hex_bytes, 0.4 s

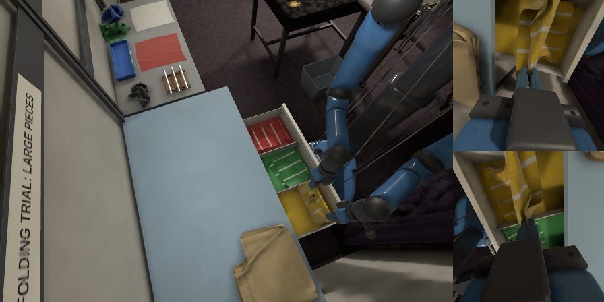R 348 941 248, -13 97 -22, -93 -19 -30, 3. L 396 926 114, -22 98 3, 92 19 35, 9. Base. Camera 1826, -4 91 41, 100 4 0

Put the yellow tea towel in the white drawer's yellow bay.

7CC9049837DF7FB7FBFFF7DC70D989800800800F1A800800800
